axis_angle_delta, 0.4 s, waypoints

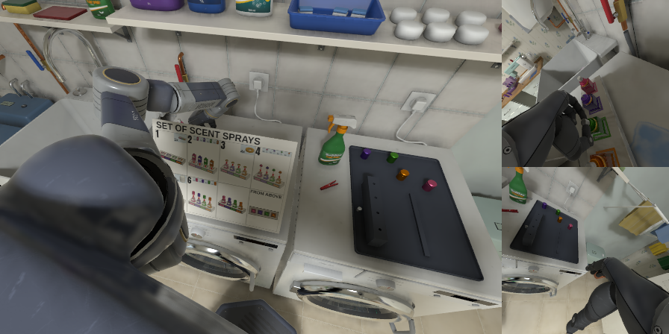R 344 -343 255, 0 0 -100, 100 0 0, 96, tips 15 -12 123, 21 106 124, 4 106 125, -13 107 122, -28 104 102. L 462 578 90, 0 1 -100, 38 -92 0, 2, tips 17 -34 106, 19 -56 107, 7 -45 63, -10 -43 56, -22 -42 51. Base. Head 39 52. Camera 90 46 675, 48 39 -79, 63 -78 0

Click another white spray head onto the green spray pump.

right position: 0.1 0.1 0.0; thumb: 0.0 0.0 0.0
left position: 0.0 0.0 0.0; rotation: -0.82 0.57 0.00 0.4; gripper: 0.5; thumb: 0.0 0.2 0.0; index: 0.0 -0.2 0.0; middle: 0.0 0.0 0.0; ring: 0.0 0.0 0.0; little: 0.1 0.0 0.0
base: 0.0 0.0 0.0
